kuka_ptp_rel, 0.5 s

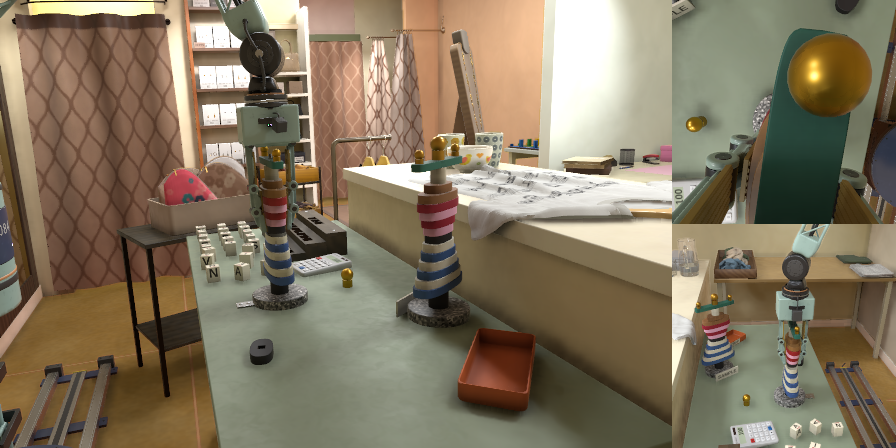R joints 18 46 112 0 22 -107, 713 -223 186, 0 0 -100, -100 1 0, 44. Torso joints 254. Base. Camera 503 -1323 416, 29 93 -22, 95 -31 -4

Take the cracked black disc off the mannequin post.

PTP_REL {A1 0.00, A2 -7.10, A3 -1.02, A4 0.05, A5 8.12, A6 -0.06}
GRIP(34.2)
